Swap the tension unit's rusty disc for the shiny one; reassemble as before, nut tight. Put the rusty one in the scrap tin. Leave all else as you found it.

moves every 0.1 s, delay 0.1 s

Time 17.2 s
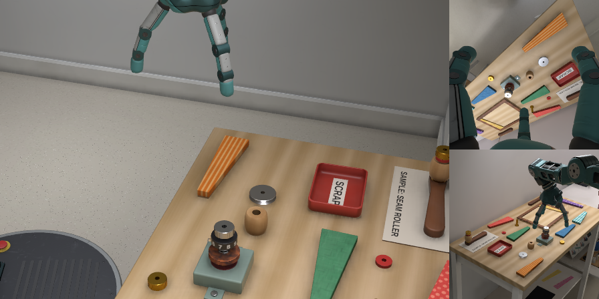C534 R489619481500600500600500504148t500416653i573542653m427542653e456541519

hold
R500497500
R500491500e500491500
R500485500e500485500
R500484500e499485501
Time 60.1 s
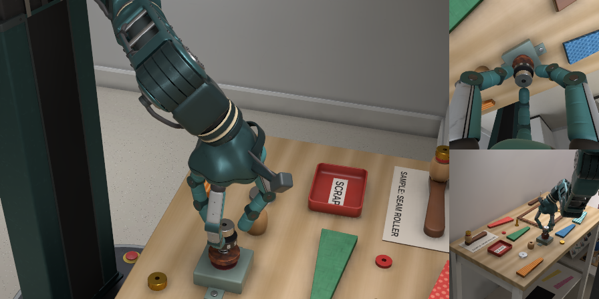C534 R499655433497600500401497485039t500473653i525514652m476514652e463593493

R501500501499560499500
R501500500499559500500
R501500500500554500500
R501500500499534499500
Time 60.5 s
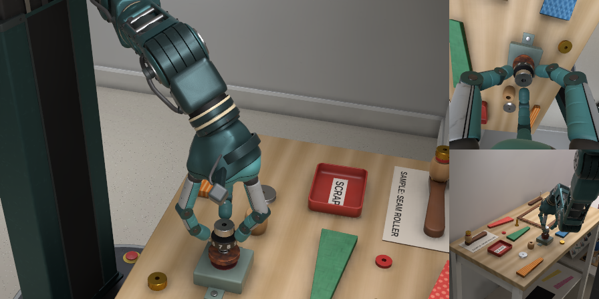C534 R499655433499600501424499565039t500473653i525514652m476514652e462601506

R501500500
hold
hold
R500500500t500504500i497498500m502499500
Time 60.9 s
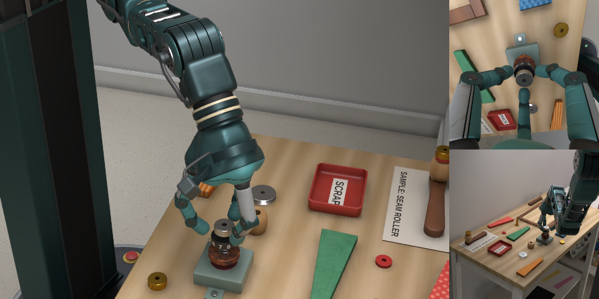C534 R499655433500600500446501584039t500473653i525514652m476514652e463602509

Rt500505500i496498500m503498500
Rt500505500i496497500m504498500
Rt500505500i496497500m504498500
Rt500505500i496497500m504498500
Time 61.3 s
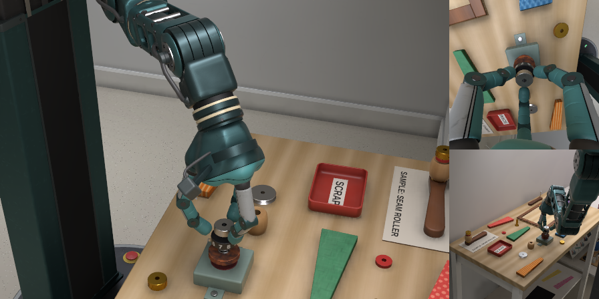C534 R499655433500600500446500584032t500477653i521512652m478512652e463602509

Rt500505500i496497500m504498500
Rt500500499i495497500
Rt500499499i500500499m504498500
Rt500504499i497498499m501499500
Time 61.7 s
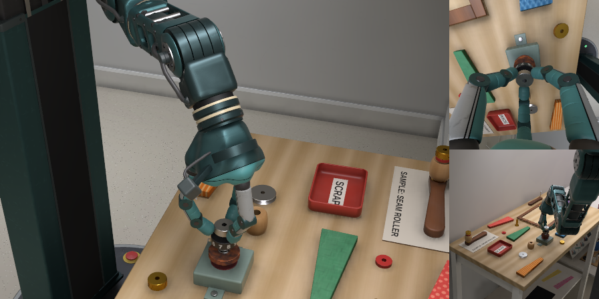C534 R499655433500600500446500584025t500479653i518510653m482510652e463602509

Rt500516494i483490491m515491492
Rt500524488i473484483m524486484
Rt500524487i472484481m526485482
R500500501501495500500t500526485i470482478m529483479
R500500502501475501500t500524487i472484481m527484481
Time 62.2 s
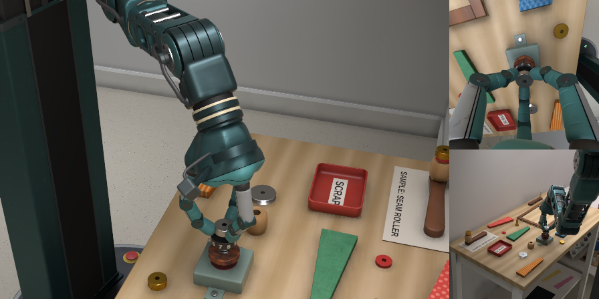C534 R499655433500600500446500584020t500482652i516509652m484509652e463602509

R500500502501455501500
R500500502500443500500t500526485i469482477m530482477
R499499502501439500500t500529483i466480474m533481474
R499499501501438501500
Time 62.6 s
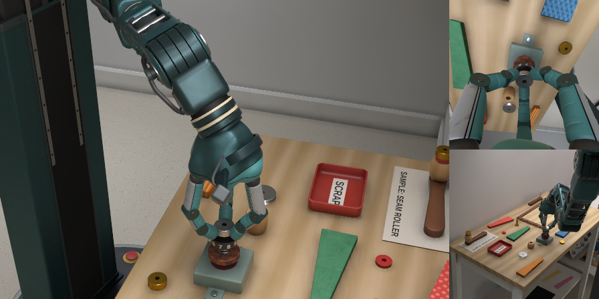C534 R499655433499600500411499546020t500482652i516509652m484509652e462600504

R500499501501438503500i467480474
R500498502500438504500
R500498502499438504500
R499498502498438504500
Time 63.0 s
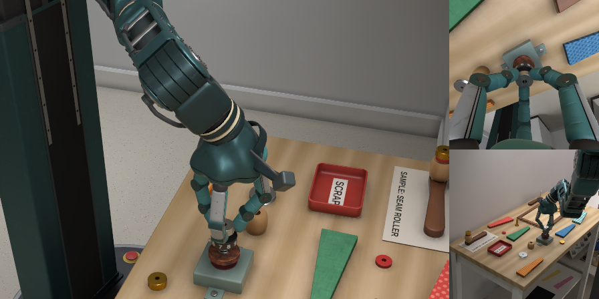C534 R500655433496600498407495463020t500483652i516509652m484509652e465590490

R499498501496439504500
R499498501497439502500
R499497500498439501500
R499497500499439500500
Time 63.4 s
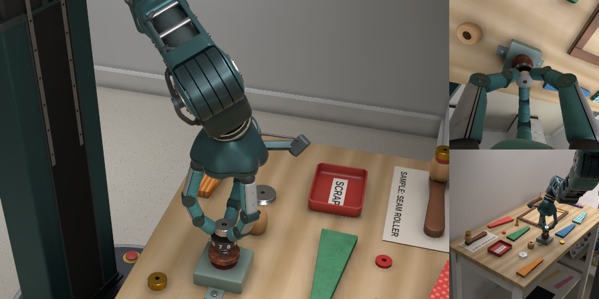C534 R500655434497599490469489406020t500483652i516509652m484509652e472579482

R499498499499439500500m534480472
R499497499499439500500
R499497498499439500500
R500497498500439500500
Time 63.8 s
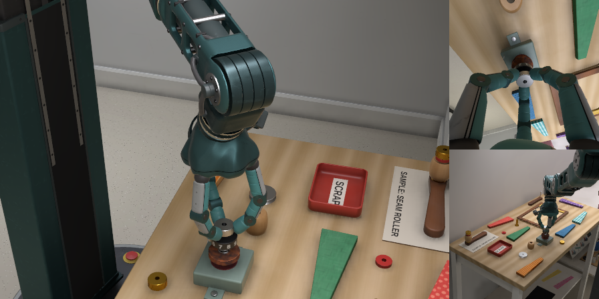C534 R499655434506599491551489415020t500483652i516509652m483510652e478574481

R501497498500439501500
R501497498500439502500
R502498499499439504500
R503498499498439504500
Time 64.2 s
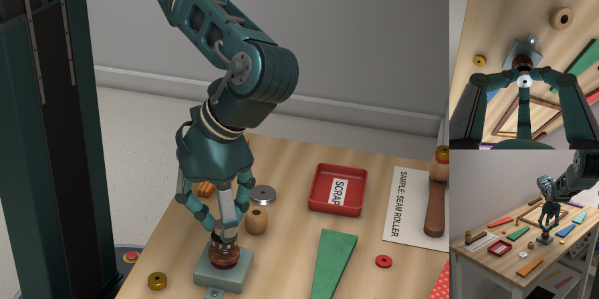C534 R499655433509600500598491482020t500483652i516509652m483510652e479581487

R503498500498439504500
R502498501497439504500
R502498501496438503500
R501500502497438501500
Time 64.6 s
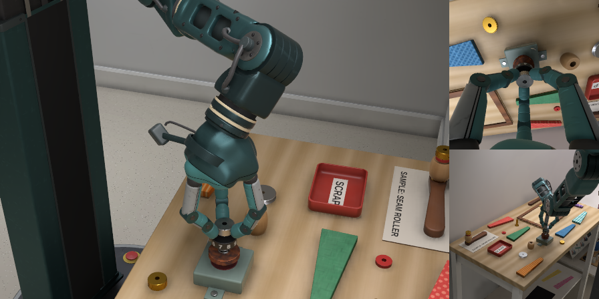C534 R499655433502600503578497563020t500483652i516509652m483510652e477592498

R501501502499439500500
R501501501500440499500
R501501501501444499500
R501500501500463499500t500527484i466482474m534480472
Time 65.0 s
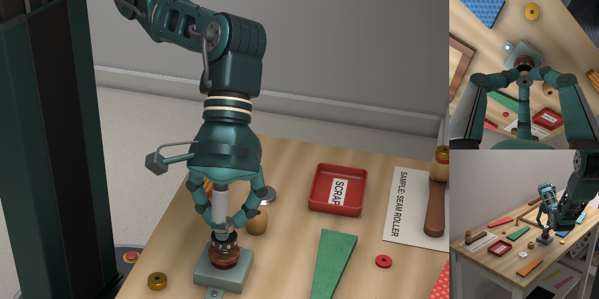C534 R499654433499600500503500600020t500483652i516509652m483510652e468601508

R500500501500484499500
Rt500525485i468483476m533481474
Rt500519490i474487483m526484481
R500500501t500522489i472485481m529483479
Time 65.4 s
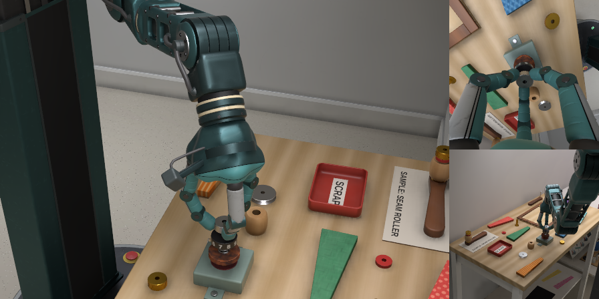C534 R499654433500600500469500595020t500483652i516509652m484510652e465602509

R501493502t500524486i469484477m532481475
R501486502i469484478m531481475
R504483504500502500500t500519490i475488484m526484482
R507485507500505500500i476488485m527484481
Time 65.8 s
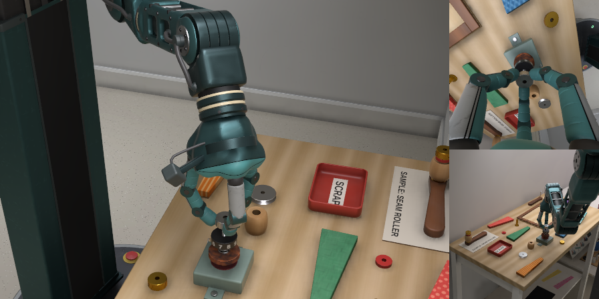C534 R500652434500600500470500595020t500483652i515509652m483510652e465602509

R512491512500507500500t499517492i477489486m529482480
R516496516500509500500i477489486m529482479
R524499524500514500500t499520490i474488483m532480476
R532500531500519501500t499524486i474488481m534480473
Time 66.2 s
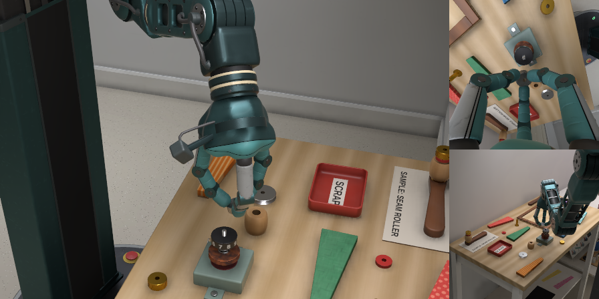C534 R504648438500600500478500598017t500483652i512507651m482510652e467602511

R537501536500522501500t499527484i471486478m536478470
R537502535500522500500t499526484i471487478m536478470
R532511530500519500500t499526484i471487478m534479472
R526522524501515500500t499526484i471487478m534478472
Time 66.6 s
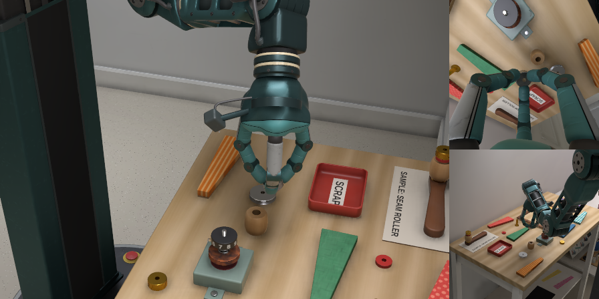C534 R518648451499600500507500600017t500484652i512507651m483510651e474602516

R516535516501509500500t499524485i473488480m533479474
R507543507500505499500t499519490i479492487m527482481
R501541502t499519490i479492487m527482481
R500532501t499522488i476490484m532479475
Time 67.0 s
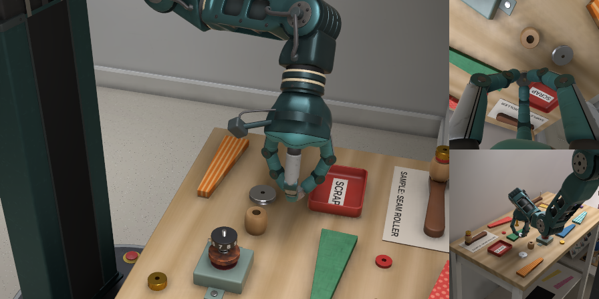C534 R525661459499600500522500598017t500484652i512507651m483510651e479601518

R500518500t499525485i473488480m535478471
R500507500t499526484i471488479m536477469
R500500500500500500500t499524485i473489481m533478473
Rt499519490i480493488m526482481
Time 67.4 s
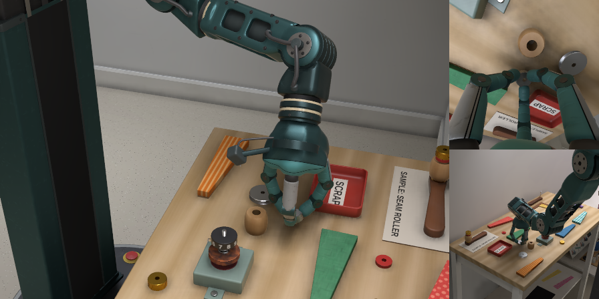C534 R525670459500600500522500597017t500484652i512507651m483510651e479601518

R500500500t499518491i481494489m526482482
R500504500t499518491i481494489m528480479
R500509500t498518490i481494489m528480478
R500508500t498518490i481494489m528480478
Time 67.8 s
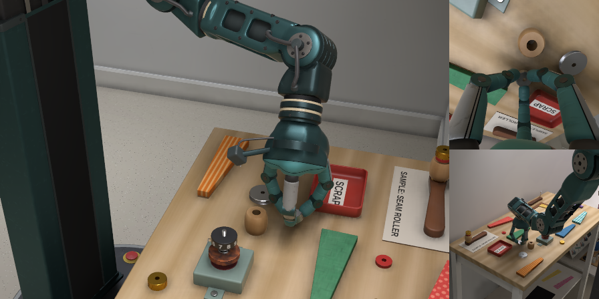C534 R525670459500600500522500597017t500483652i512507651m483510651e479600517

Rt498518490i482495489m528480478
Rt498520489i480494488m530479477
Rt498523487i477492485m532478473
Rt499520489i480492488m528481479
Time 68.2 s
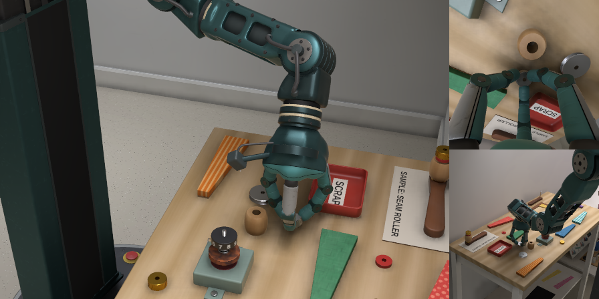C534 R525672459500600500522500597017t500483652i512507651m483510651e480600517

Rt500508497i492497496m512492494
Rt500499500i501500500m500500501
Rt500499500i501501500m499500500
Rt500498499i502501500m499500499
Rt500498499i503502500m499501499
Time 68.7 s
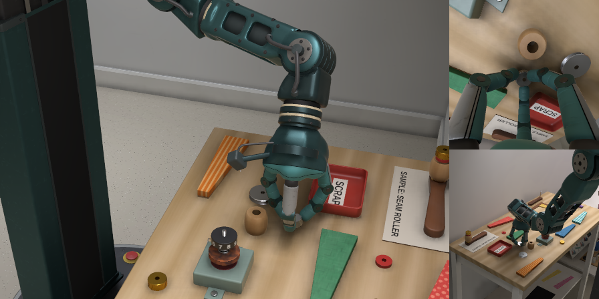C534 R525672459500600500522500597020t500481653i512507651m481511652e480600517

Rt500494500i507504501m496502500
Rt500488501i515509502m490506501
Ri512507502m491505501
Rm495503501
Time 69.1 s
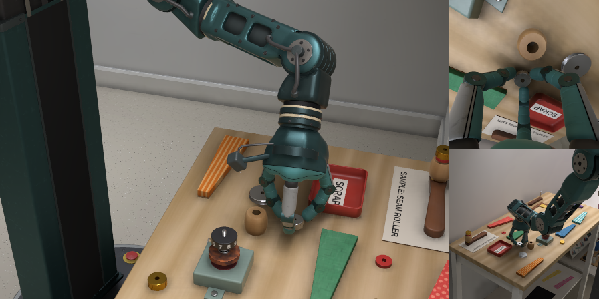C534 R525672459500600500522500597033t500475652i519511652m477513652e480600517

Rm499500500
hold
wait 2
R500498500
R500489500
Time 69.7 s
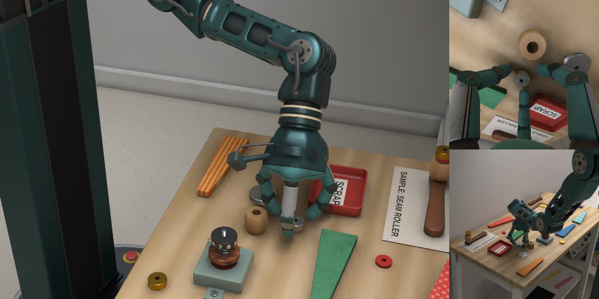C534 R525672459500600500522500597047t500468653i527516653m472516652e480600517

R500478500
R500466499
R498458498
R492458493
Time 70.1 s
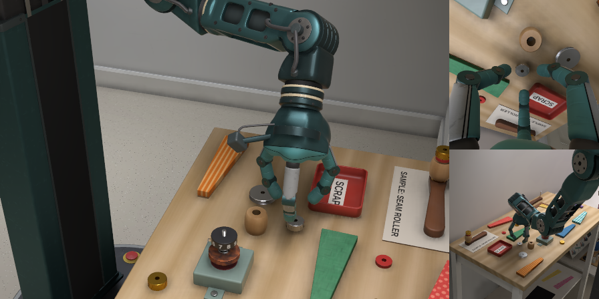C534 R525662458500600500522500597047t500468653i527516653m472516652e479601518

R485465486
R477477477500501500500
R471488470
R465496465500502500500
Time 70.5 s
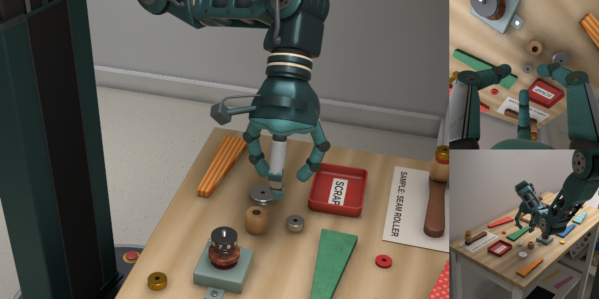C534 R518649452500600500523500597047t500468653i527516653m472516652e477601516

R462499463
R467501468500501501500
R474501476500501501500
R483503484
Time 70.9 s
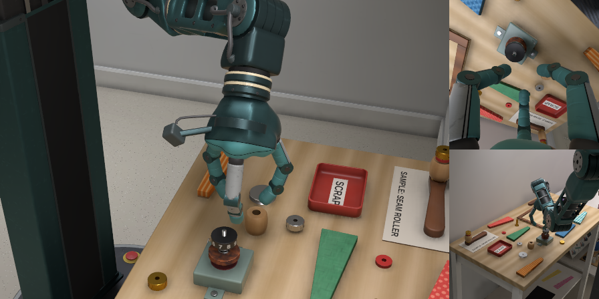C534 R504649438500600501525499597047t500468653i527516653m472516652e472600510

R488506488
R493512493
R496516496
R498520499
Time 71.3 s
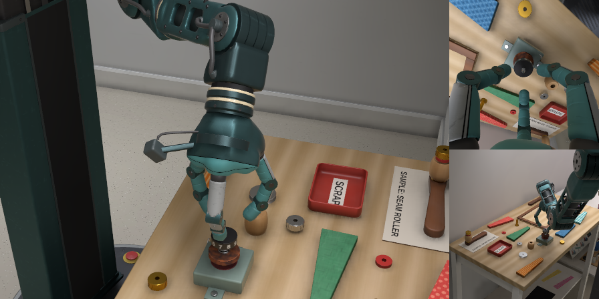C534 R500651434500600500525500597047t500468653i527516653m472516652e470599507

R499520500
R500514501
hold
hold
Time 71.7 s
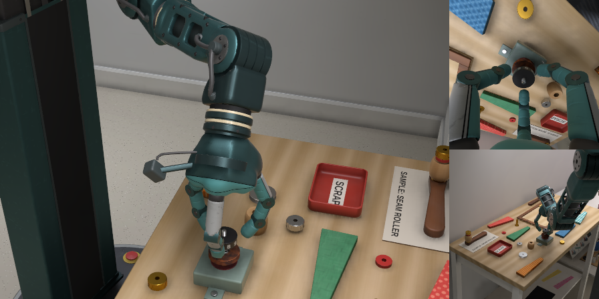C534 R499659433499600500525500597047t500468653i527516653m472516652e470599507

hold
R500500500t500506500i495497500m504498501
hold
Rt500506500i495497500m504498500
Rt500506500i495497500m505497500
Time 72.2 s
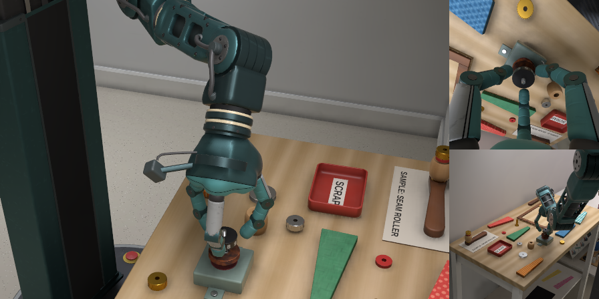C534 R499659433499600500525500597040t500473653i524514653m474515653e470599507

Rt500506500i495497500m505497500
Rt500500499i495497500m505497500
Ri499500499m505497499
Rt500507497i494497497m505497497
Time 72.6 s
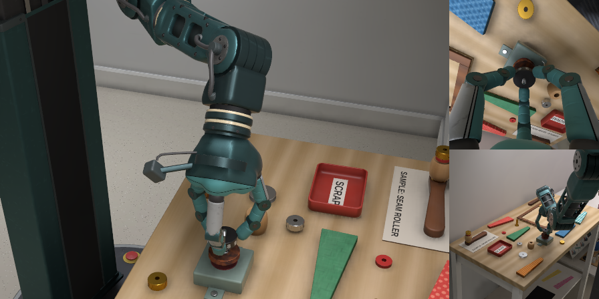C534 R499659433500600500525500597032t500476654i520512654m479512653e470599507

Rt500512497i490494495m509495496
Rm509495496
R500495500i489493495m510494496
R500483501500501500500i490494496m509495496
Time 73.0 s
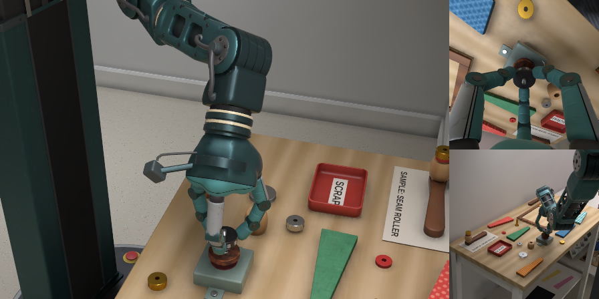C534 R499659433499600500525500597030t500477653i520511653m480512653e470599507

R500475502
R500476503
R500481506500499500500i490494495
R499487510
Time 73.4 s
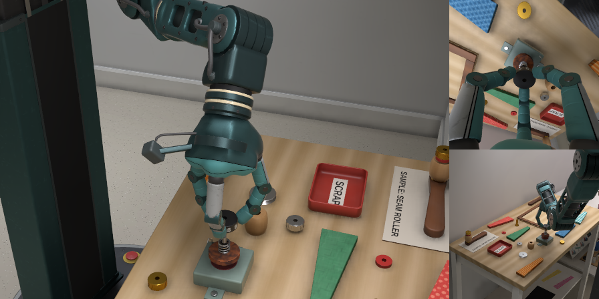C534 R499651434500600500526500597030t500477653i520511653m480512653e470600507

R498492518500498500500
R498497527500497500500
R497500537500496500500
R496501545500495500500
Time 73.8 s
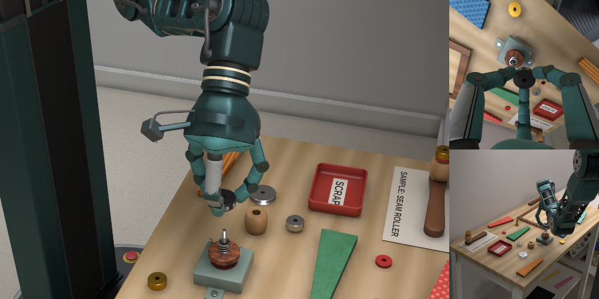C534 R499647441500600500523500597030t500477653i520511653m480512653e468603513

R495506548501495500500
R496517543501496500500t500511496i488492495m511493495
R497530531501497500500t500510496i490493496m510494496
R499541516t500509496i490493496m509495496
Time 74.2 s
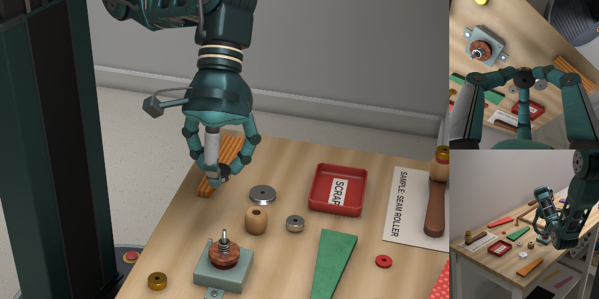C534 R497650459500600500517500599030t500477653i520511653m480512653e461609527

R500544505i490493495
R500538501t500510496i490493495
R500526500t500511496i488492494m511494495
R500512500t500512495i487491494m512493494
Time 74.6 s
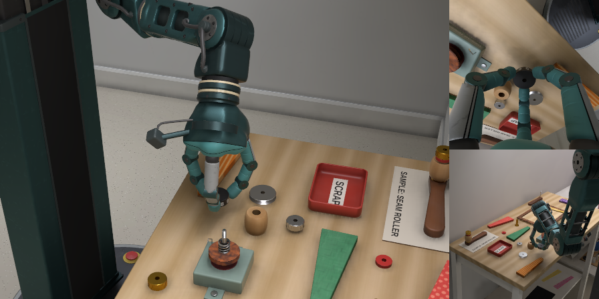C534 R497667463500600501516500599030t500477653i520511653m480512653e458610532

R500503500t500509497i491493496m509495496
Ri491493496
Ri490493495
R500503500i490493495
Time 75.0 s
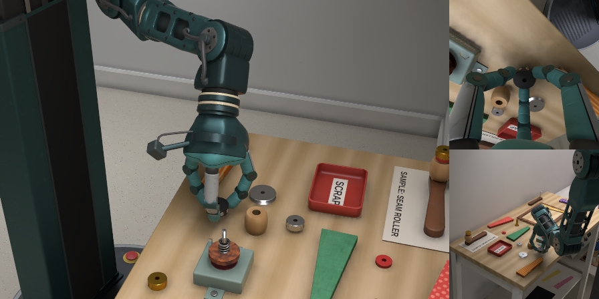C534 R496670463500600500516500599030t500477653i520511653m480512652e458610532

R500511500i490493495
R500514500i491493495
R500509500i491493495
R500502500499500499500i491493496
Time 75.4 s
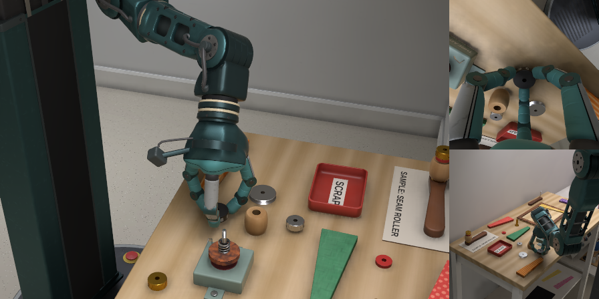C534 R496673463500600500516500599030t500477653i520511653m480512652e458610532

Ri491493496
Ri491493496
Rt500505498i495496498m505497498
Rt500501500i499500500m501500500
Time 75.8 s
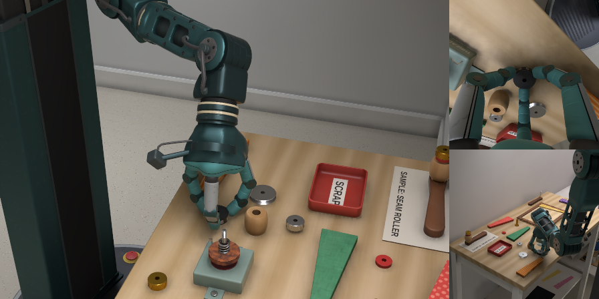C534 R497674463501600500516500599030t500477653i520511653m480512652e457610532

Rt500499500i501500500m499500500
Rt500498500i501501500m499501500
Rt500498500i502501500m498501500
Rt500498500m498501500
Rt500495499i504503499m495503499
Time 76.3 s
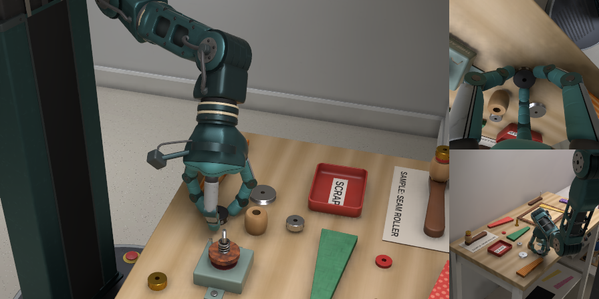C534 R497674463501600500516500599034t500474654i522513653m478513653e457610532

Rm497502499
Rt500497499m498501500
hold
hold
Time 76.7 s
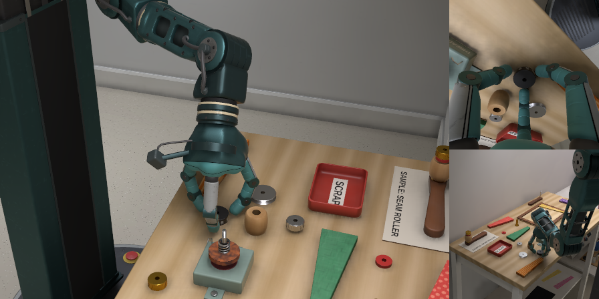C534 R497674463501600500516500599043t500470652i526515652m474515652e458610532

hold
R500494500
R500483500
R500470500
R500459500
